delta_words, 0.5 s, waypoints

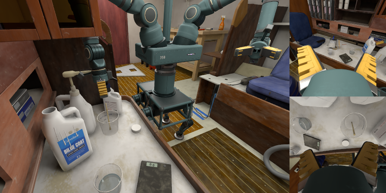R -204 310 580, 10 98 -16, -32 19 93, 87. L 445 115 547, -63 7 -77, -77 6 64, 87. Camera 592, 0 49 87, 100 0 0

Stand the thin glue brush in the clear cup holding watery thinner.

R left 7 up 1 away 29 tipaway 15 ccw 17 tipleft 13 open 1 L right 0 open 1
